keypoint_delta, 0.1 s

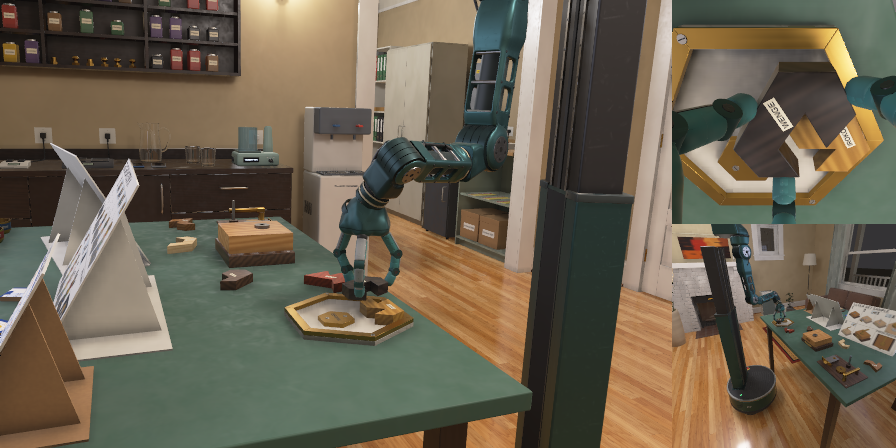R 60 321 1049, 0 100 0, 77 0 -63, 74, tips 0 -29 153, 46 27 153, -46 27 153. Base. Camera 386, 1 20 98, 100 -3 0

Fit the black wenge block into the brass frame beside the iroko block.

R500504500512500492490500512t500505498i494496500m506497500 B500500500
